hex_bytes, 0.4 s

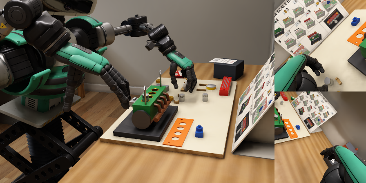R -99 228 583, 1 100 0, 99 -1 16, 96, tips 15 -12 123, 21 106 124, 4 106 125, -13 107 122, -28 104 102. L 150 381 1100, -1 100 1, -86 -1 52, 29, tips 15 -25 124, 24 -69 125, 6 -69 125, -10 -40 66, -21 -39 59. Base. Camera 1256, -2 34 94, 100 6 0

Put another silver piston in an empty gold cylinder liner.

8008008008008008000008008008008008008008008008008008008008008008007FF7FA90E800800800B0E800800800800800800800800800800800800800800800800800800
